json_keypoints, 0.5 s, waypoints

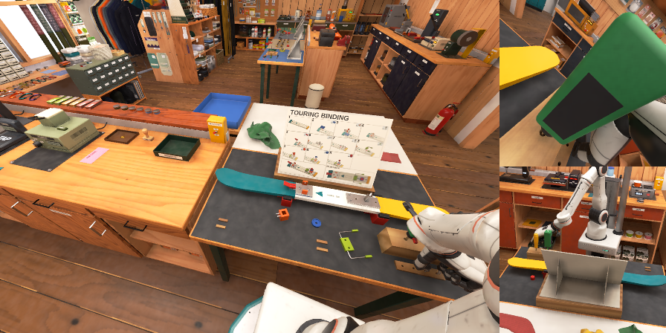R 405 -313 39, -5 -10 -99, 21 -97 8, 8, tips 24 45 155, 25 88 157, 9 62 106, -14 57 94, -30 56 84. Base. Camera 17 185 700, 66 25 -70, 36 -93 0
{"arm": {"points": [411.2, -301.1, 158.0, 401.7, -299.0, 37.6, 407.8, -326.6, 39.9], "thumb": [23.9, 45.3, 155.0], "index": [24.8, 87.9, 157.0], "middle": [9.0, 61.9, 105.6], "ring": [-14.2, 57.1, 94.2], "little": [-30.0, 55.7, 84.4]}, "base": [0.0, 0.0, 0.000]}

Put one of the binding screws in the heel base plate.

{"arm": {"points": [411.2, -301.8, 139.1, 402.7, -299.3, 18.6, 408.5, -327.0, 20.9], "thumb": [23.8, 45.2, 155.0], "index": [25.2, 88.4, 157.0], "middle": [8.9, 62.0, 105.7], "ring": [-14.4, 57.2, 93.2], "little": [-29.9, 56.0, 83.6]}, "base": [0.1, -0.1, 0.000]}
